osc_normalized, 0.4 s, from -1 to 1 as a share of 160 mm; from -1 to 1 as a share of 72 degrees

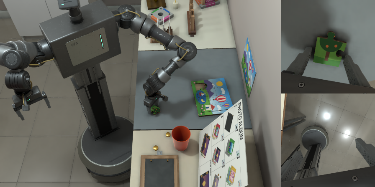R 414 -366 1418, 0 0 -100, 0 -100 0, 110. L 347 238 914, 0 0 -100, 40 -92 0, 67. Base. Camera 1416 -296 2557, -57 25 -78, 49 87 -8

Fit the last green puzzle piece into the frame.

[0.000, 0.000, 0.000, 0.000, 0.000, 0.000, -1.00, 0.000, 0.000, 0.000, 0.000, 0.000, 0.000, 0.06, 0.000, 0.000, 0.000]
